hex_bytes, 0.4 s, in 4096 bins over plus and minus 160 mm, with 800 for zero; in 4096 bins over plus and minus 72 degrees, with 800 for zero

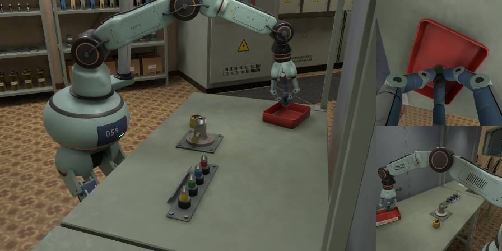R 366 457 1267, 17 99 -1, -69 13 71, 14, tips 0 -14 146, 13 7 146, -14 8 146. Base. Camera 546, 0 41 91, 100 0 0

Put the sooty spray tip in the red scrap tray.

82F8389BC800800800FFF8007F48038008008007FD7EC7F8800800800
